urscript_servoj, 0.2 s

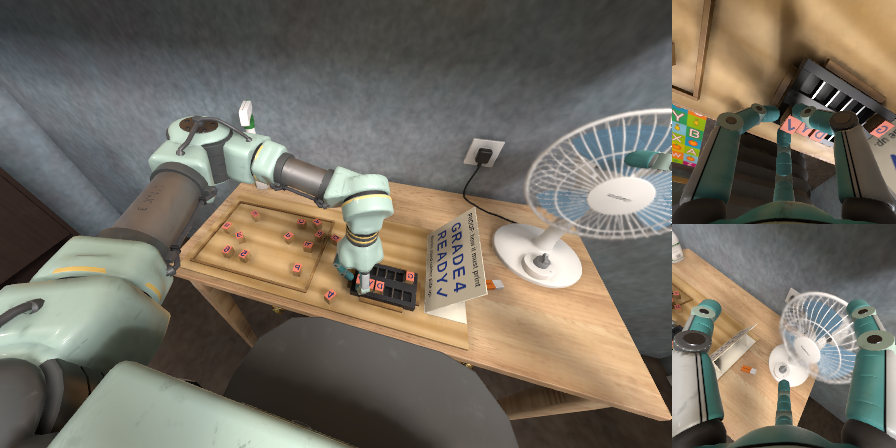R joints 49 73 0 135 -124 90 -77, 448 -315 388, 84 36 -41, 33 -93 -15, 142, tips 0 -82 147, 71 41 147, -71 41 147. L joints 91 23 -101 118 -123 97 34, 396 58 51, 0 0 -100, 85 -52 0, 22, tips 0 20 147, 13 -8 145, -19 -11 147. Torso joints 271. Base. Head 16 47. Camera 101 21 546, 66 19 -73, 28 -96 0
servoj([0.8534, 1.2796, -0.0075, 2.3547, -2.1593, 1.5786, -1.3426]) # right
rq_move(0) # right
set_thumb([0.000, -0.082, 0.147]) # right
set_index([0.071, 0.041, 0.147]) # right
set_middle([-0.071, 0.041, 0.147]) # right
servoj([1.5864, 0.4089, -1.7554, 2.0607, -2.1552, 1.6868, 0.5940]) # left
rq_move(216) # left
set_thumb([0.000, 0.020, 0.147]) # left
set_index([0.013, -0.008, 0.145]) # left
set_middle([-0.019, -0.011, 0.147]) # left
set_torso([0.271])
set_base([0.000, 0.000, 0.0000])
set_head([0.2845, 0.8147])

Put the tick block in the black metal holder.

servoj([0.8541, 1.2792, -0.0085, 2.3544, -2.1597, 1.5787, -1.3427]) # right
servoj([1.5769, 0.4083, -1.7614, 2.0557, -2.1644, 1.6805, 0.5947]) # left
rq_move(223) # left
set_thumb([0.000, 0.018, 0.146]) # left
set_middle([-0.017, -0.009, 0.146]) # left
set_base([0.000, 0.000, -0.0004])
